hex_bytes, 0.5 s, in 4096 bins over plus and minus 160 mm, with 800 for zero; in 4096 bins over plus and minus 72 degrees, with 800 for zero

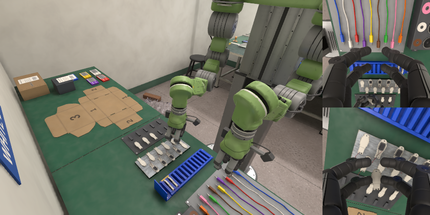R 78 559 545, 0 100 0, -40 0 -91, 13, tips 19 -15 131, 18 14 131, -18 15 131, -18 -15 131. L 224 473 339, 0 100 0, -75 0 -66, 18, tips 18 17 147, 18 -17 146, -18 -17 146, -18 17 146. Base. Camera 636, 1 59 81, 100 -2 0

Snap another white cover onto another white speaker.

8DF86F822805800A4AE558008008008008008008008008008008008008047FF800800800800DAC800800800800800800800800800800800800800800800
